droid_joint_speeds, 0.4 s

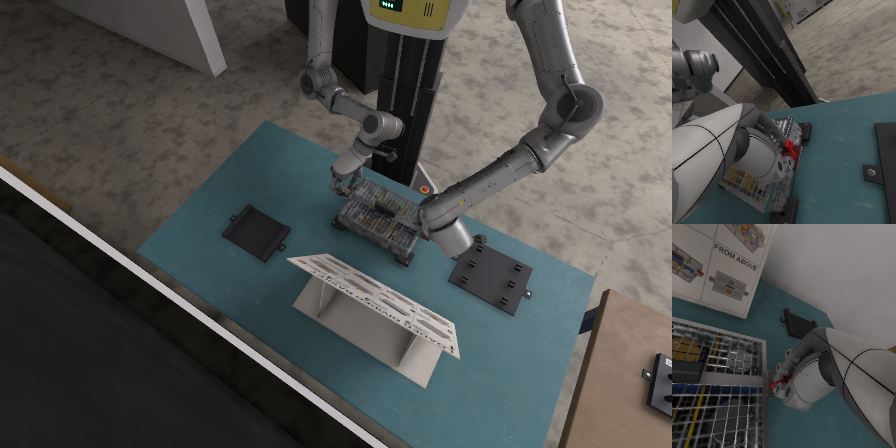R joints 19 6 -59 98 -19 -107 95, 500 -23 923, 1 0 -100, 80 -60 1, 6, tips 17 39 133, 25 52 133, 9 71 135, -11 46 60. L joints 60 46 -82 76 116 -80 -119, 557 259 922, -2 -3 -100, 87 49 -3, 4, tips 17 -42 132, 22 -72 135, 5 -52 131, -11 -47 60. Torso joints 922. Base. Camera 1093 223 1843, -44 -22 -87, -39 92 -3

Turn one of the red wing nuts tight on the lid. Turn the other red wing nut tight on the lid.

[-0.01, -0.02, 0.04, -0.02, 0.01, -0.02, 0.03, 1.00, -0.005, -0.073, 0.032, 0.002, 0.004, 0.000, 0.005, 0.053, 0.025, 0.000, 0.000, 0.000, 0.01, 0.02, -0.03, 0.07, -0.07, 0.01, -0.01, 1.00, 0.009, 0.065, 0.030, -0.005, -0.041, 0.014, -0.001, -0.009, 0.006, 0.000, 0.000, 0.000, 0.000, 0.000, 0.000, 0.000]
